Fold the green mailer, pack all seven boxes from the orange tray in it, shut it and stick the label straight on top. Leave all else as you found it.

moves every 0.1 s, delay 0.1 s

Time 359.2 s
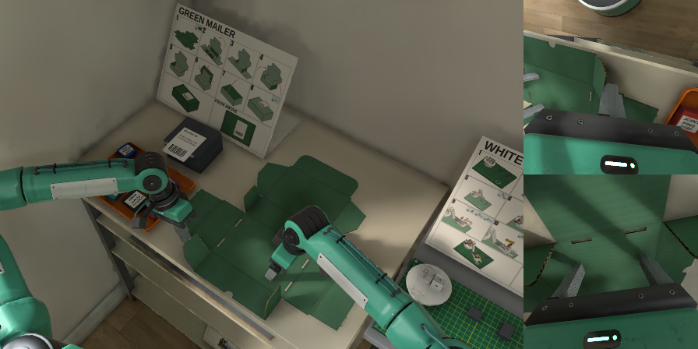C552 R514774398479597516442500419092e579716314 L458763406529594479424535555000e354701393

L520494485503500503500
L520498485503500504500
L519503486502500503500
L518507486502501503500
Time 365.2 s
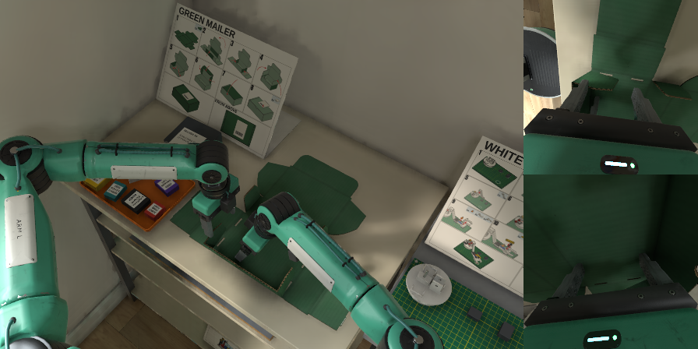C552 R496774411472594521441501419092e564719324 L478756418502600497559501581072e385692406

L510510512
L504507505
hold
hold
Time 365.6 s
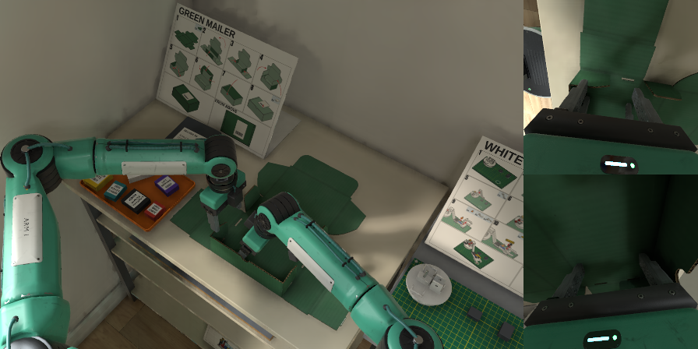C552 R496774411472594521441501419092e564719324 L479757420502600495559503581075e388693407

R501490493499500500460
R504470487499500500460
R506453484500499500460e515473493
R503452482500499500470
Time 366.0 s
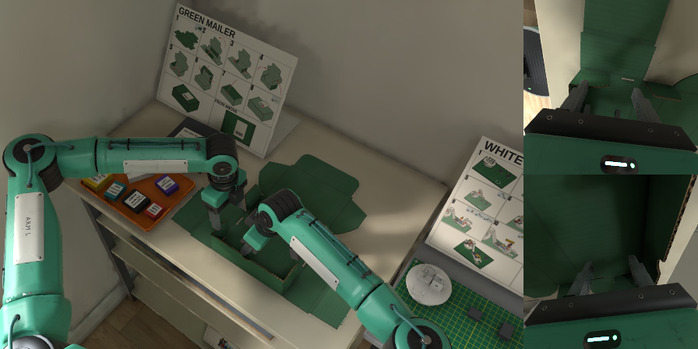C552 R497763407472594520442500419051e569713322 L480757421502600495559503581073e388693407

R493463475501500501500
R485478469501500502500
R479502473501500502500
R477524484501500502500
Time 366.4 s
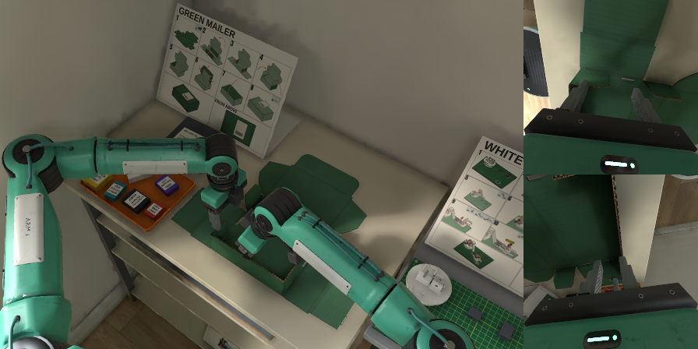C552 R492754396471593522441501419028e573709319 L480757421502600496559502581072e388693407

R479540496e490522506
R485543505e488520507
R490537507e488520506
R493528504e491518504
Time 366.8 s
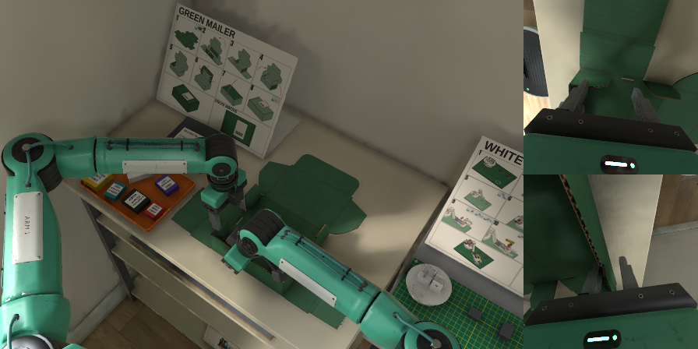C552 R485771397470593522442500419028e569717322 L480757421502600496559502581072e388692407

R497514502e495509502
hold
hold
R500503499499500500472
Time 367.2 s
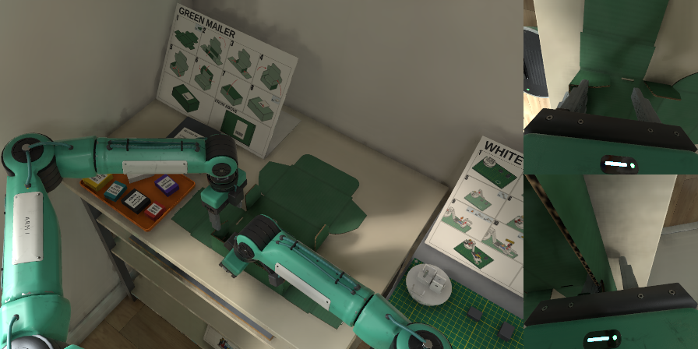C552 R484774397470593523442501419028e568719322 L480757421502600496559502581072e388692407

hold
hold
hold
hold
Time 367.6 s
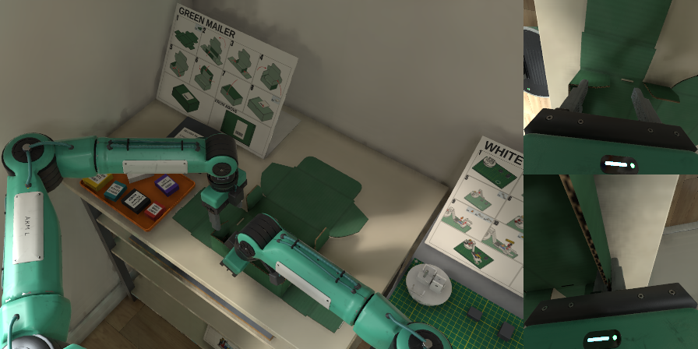C552 R484774398470593522441500419003e568719322 L480757421502600496559502581073e388692407

R498504497500499500500
L503499504
L508484511
L516478521
L523485530
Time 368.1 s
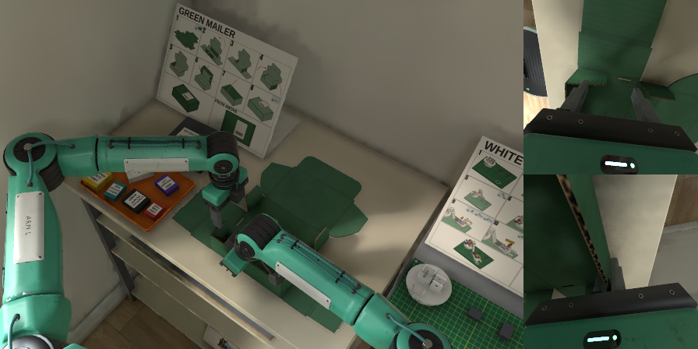C552 R484773398470593523441501420003e568719322 L482753424503600497559501581072e391691408

L527497537e534499505
L528502539e540501505
L522501530
L511500514
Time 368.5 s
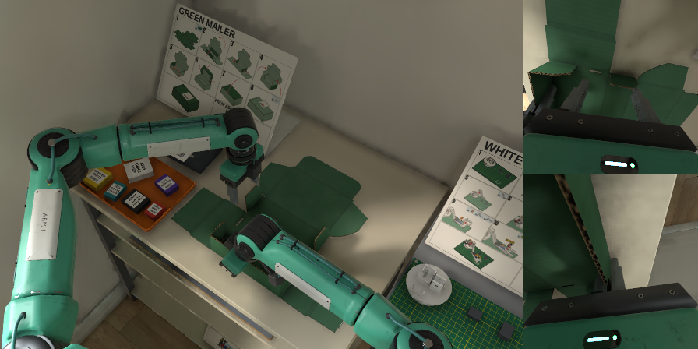C552 R484773398470593523441500419003e568719322 L493752440503600497559501581072e405691410

hold
L500499499
hold
L501507499
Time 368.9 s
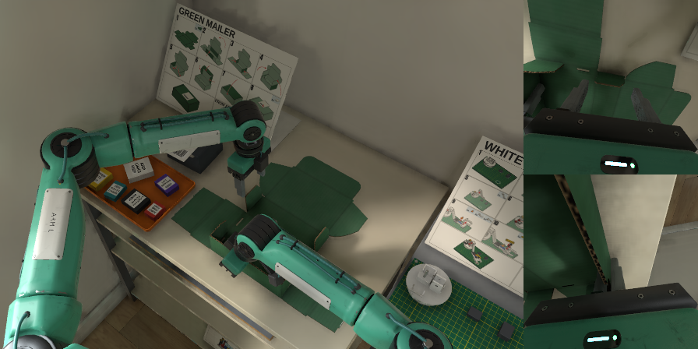C552 R484773398470593523441501419003e568719322 L494752442503600498559500581072e406691410

L502520499500501500500
L502530499500502500500
L502532499
L500524496501501500500e503508501
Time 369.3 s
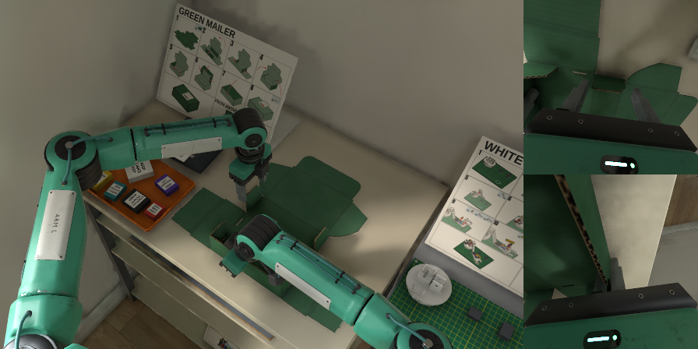C552 R484773398470593523441501419003e568719322 L495761442503600497560500580072e407697411

L497512493
L493496490
L491486488
L489481485
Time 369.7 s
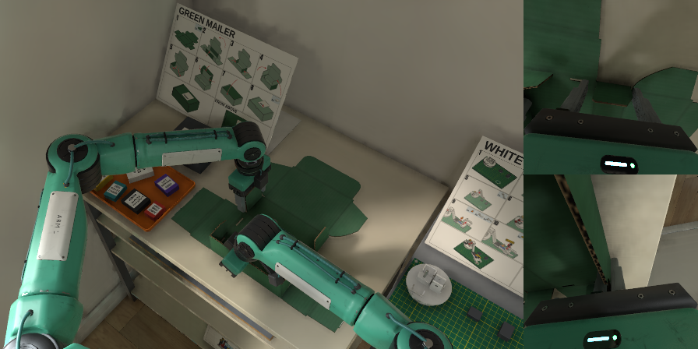C552 R484774397470593522442500419003e568719322 L494764439503600499560499580073e403696410

L487482482
L485485480
L484490478
L482495477e484497497
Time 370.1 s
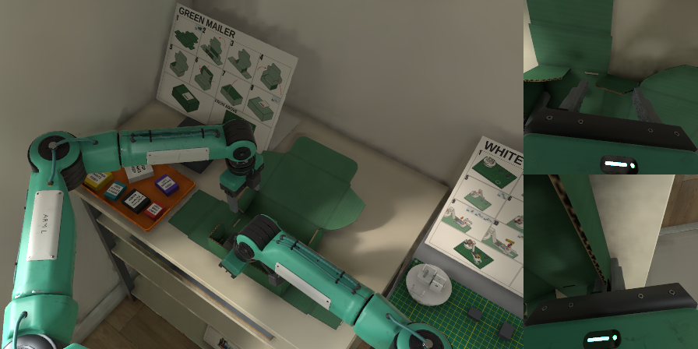C552 R483773397469593522443500418003e568719322 L489757433504600500560497580074e396693409

L482501476e485498497
L482507476e484501497
L482513477497500502500
L486515482
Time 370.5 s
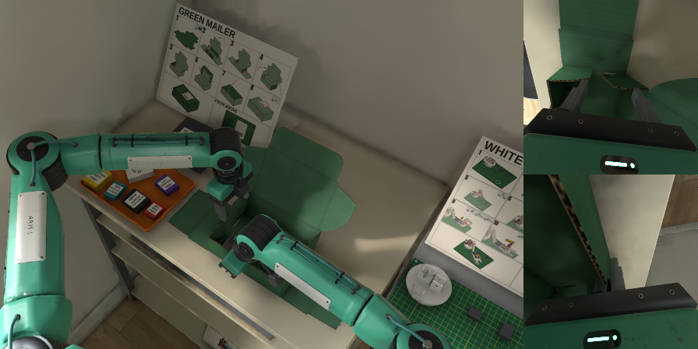C552 R483773397469593522443500418003e568719322 L482755424505600501560496580072e387692407

R501504501 L492513490
L497511496
hold
hold
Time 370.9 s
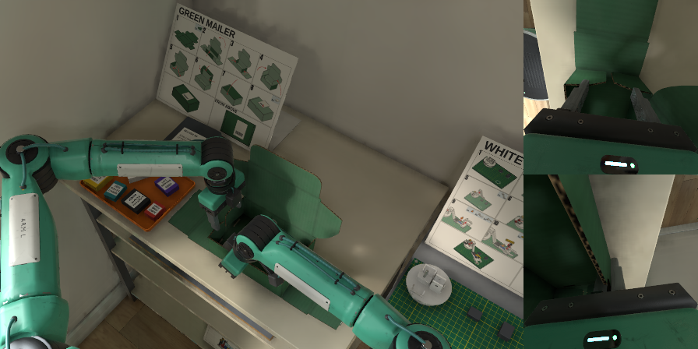C552 R483774397469593522443500418003e568719322 L480756420505600500560497580070e386692407

R501504501500501500511 L499511500
R503500500 L500512501
R511481495499500499500 L500512501498500502497
R519459488498500498500
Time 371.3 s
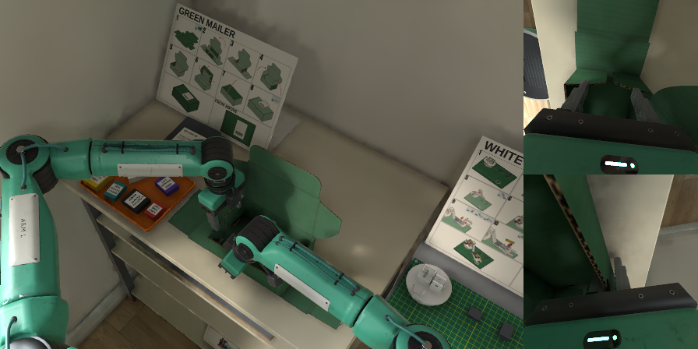C552 R484773397470593522442500418014e569718321 L479756420504600500560497580070e386692407

R524447483498501498500e519467489
R527450480497505498500e521467486
R536465479494515497500e522472482
R546482477491525496500e524477478
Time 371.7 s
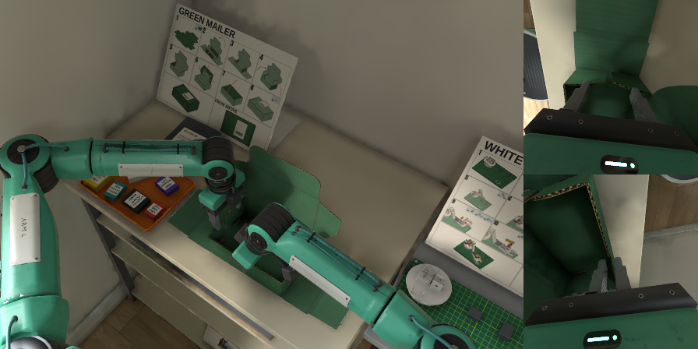C552 R495753390474594520437499422014e579705315 L480757421504600500560497580067e386692407

R552493477489532496500
R554498477489535496500
R554500477488536496500
R553501477488535496500e519487476
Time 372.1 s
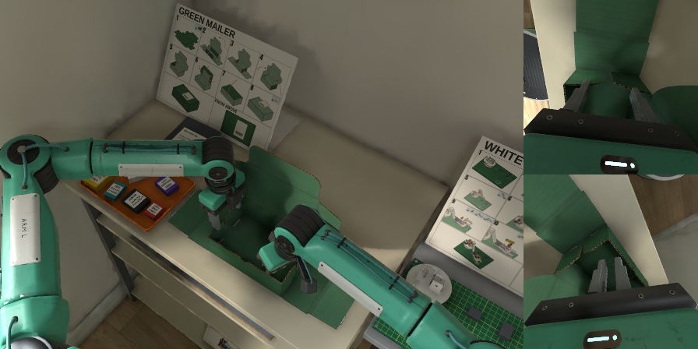C552 R516750380488598516409495459014e589699305 L480757421504600500560497580067e386693407

R553501478489535496500
R553504479489535496500
R550515482491536497500
R546527486494536498500
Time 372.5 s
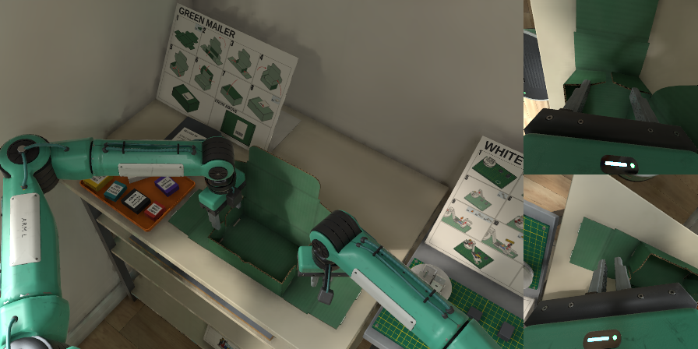C552 R539751371498600503401498511014e596697295 L480757421504600500560497580067e386692407

R543538490497534499500
R538541493499531500500e513517480
R523527496500519500500
hold
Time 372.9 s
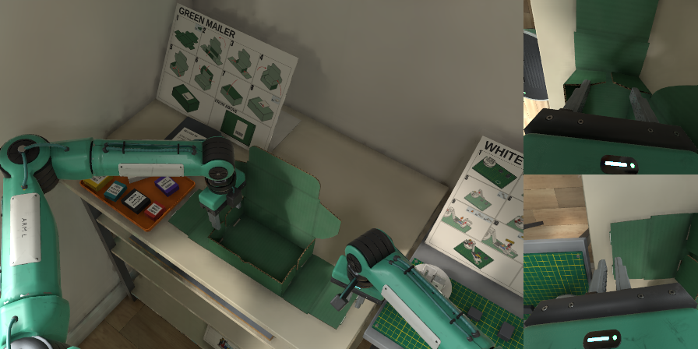C552 R556766367500600500417500556014e602703287 L480757421504600500560497580067e386692407

R500501500
R499500500500500500500
hold
hold
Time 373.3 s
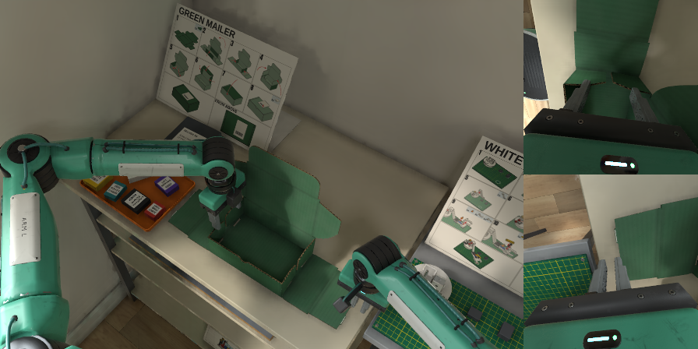C552 R556767367500600500418500557014e602703287 L480757421504600500560497580067e386692407

hold
hold
R500500501
R500500502
R500501502
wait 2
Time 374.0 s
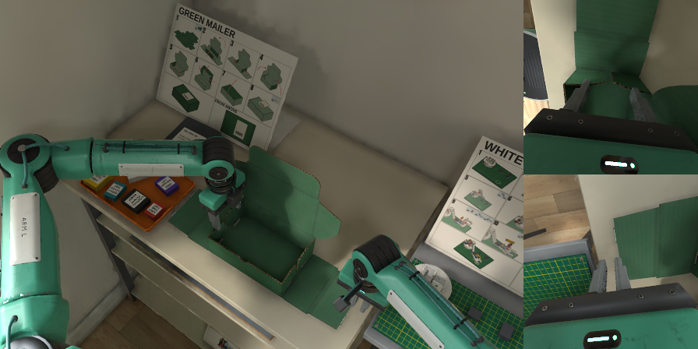C552 R556767367500600500418500557014e601703287 L480757421504600500560497580067e386692407

hold
R502509499497500495486
R503517499494500491500
R500519501494499491500
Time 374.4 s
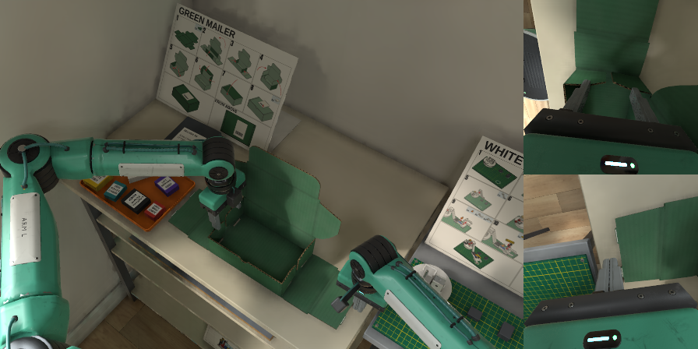C552 R557771367506600496418507557000e600703290 L480757421504600500560498580067e386692407

R497515502496499494500
R493508505
R491502507
R492498506501500503500
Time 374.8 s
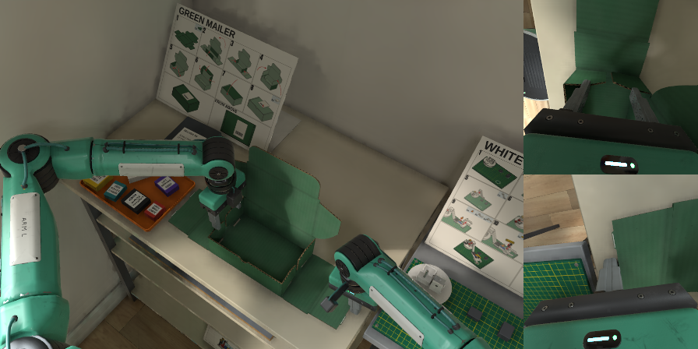C552 R555774369512599492418514556000e596704296 L480757421504600500560498580067e386692407

R495495503504500507500
R496490503512500517500
R495486504519500526500e525517455
R493484505521500529500e523521453
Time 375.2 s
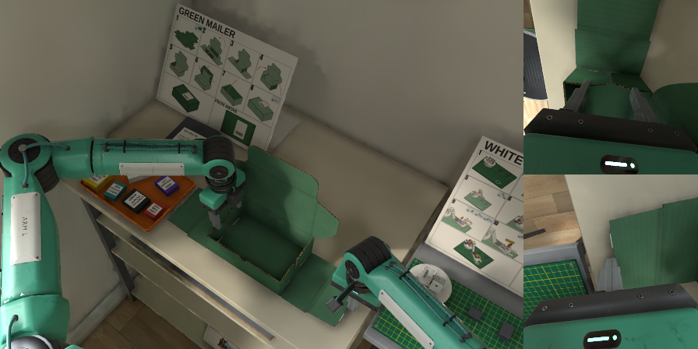C552 R554771370490599507418488556000e603708285 L480757421504600500560498580066e386692407

R489484507518500525500
R483485511511500516500
R478487515505500507500
R475489517500500501500
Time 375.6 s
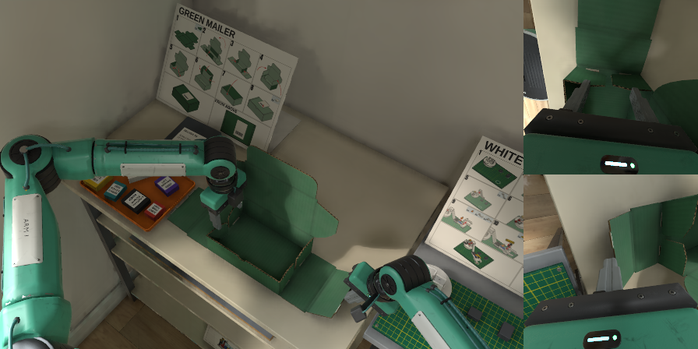C552 R549765373467591523425459552000e606714277 L480757421503600500560498580067e386693407

R476488516497499497500
R476485515496499494500
R476482515495500492500
R473481516495500492500
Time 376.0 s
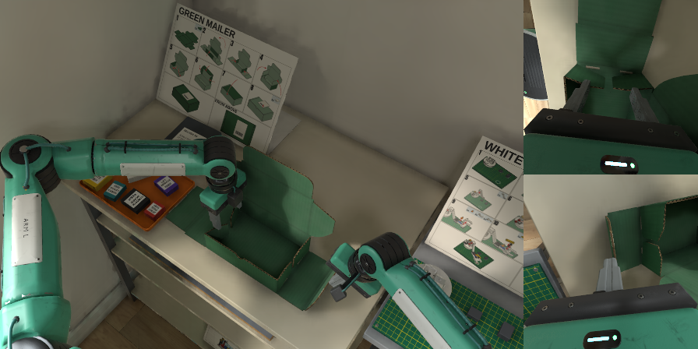C552 R540758379473594519422467554000e600708289 L480757421504600499560498580067e386693407

R474483517496500494500e478480534
R483490511497499496500
hold
R500499500500500500500
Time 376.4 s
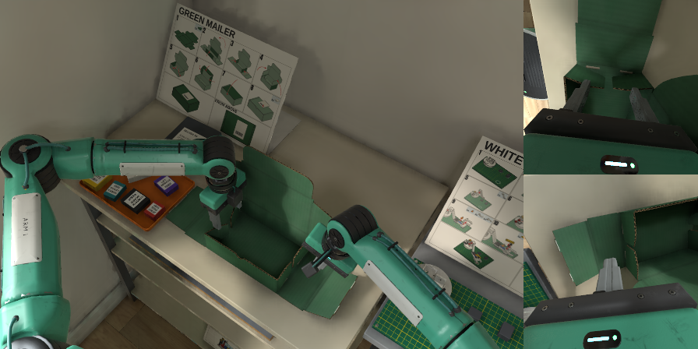C552 R532753384479597514420475555000e594702298 L480757421504600499560498580067e386693407

hold
R503501498500500499500
R516504490497500496500
R529506480494501492500
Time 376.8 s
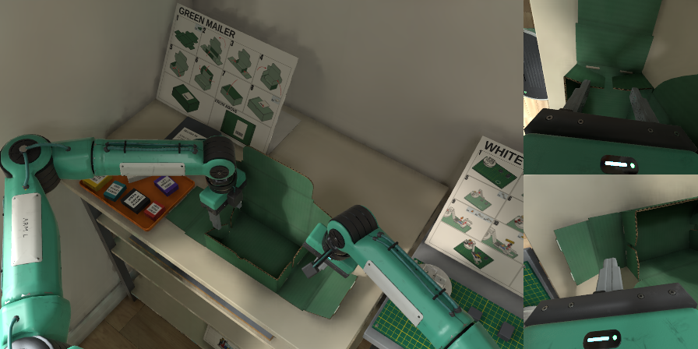C552 R535753382481597513420477555000e595701297 L480757421504600499560498580067e386693407

R536507475493501490500
R536509474493501490500e509492485
R533515477493501491500
R528523481494500492500
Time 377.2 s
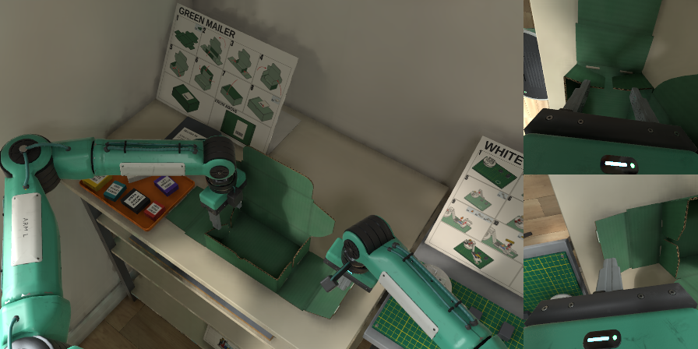C552 R550758372495600504419494558000e599699290 L480757421504600499560498580067e386692407

R516535489496500495500
R505539497
R494529504502500503500
R488513508507500508500e502514496
